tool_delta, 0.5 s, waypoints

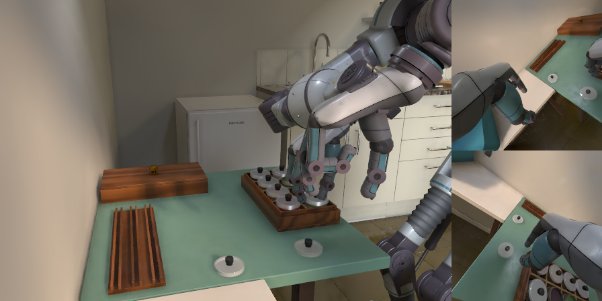R 181 305 730, 0 100 1, -97 0 -25, 12, tips 21 35 153, 23 81 155, 9 54 92. L 162 193 491, 0 100 0, 99 0 -10, 36, tips 21 -19 153, 21 -97 155, 9 -55 92. Base. Camera 1196, 0 28 96, 100 1 0

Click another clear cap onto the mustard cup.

R539524549499501499499t500500500i500500500m500500500 L500501499500500501499t500500500i500500500m500500500 B501500500
